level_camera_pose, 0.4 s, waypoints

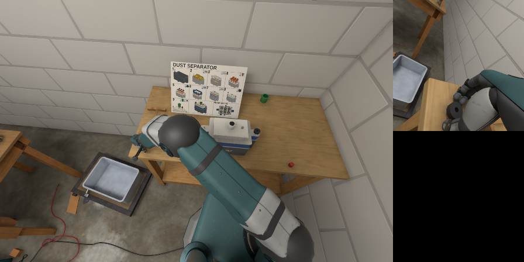R -302 807 390, 0 100 0, -76 0 65, 41, tips 15 20 125, 21 76 126, 5 76 125. Base. Head 21 58. Camera 826, 0 85 53, 100 0 0
R425702347500600500424500565041t500500500i500500500m500500500 B500500500 E500500

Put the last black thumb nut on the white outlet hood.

R425702347500600500424500565032t500503500i500494500m500495500
